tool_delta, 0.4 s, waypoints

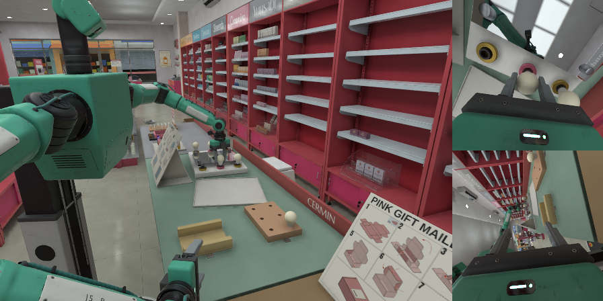R -73 435 523, 18 16 97, 1 99 -16, 74. L -44 531 1490, -1 100 0, 87 1 50, 45. Base. Camera 618, -1 30 95, 100 2 0

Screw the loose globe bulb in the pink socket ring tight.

R500500500500500500500 L500501500500500519494 B500500500
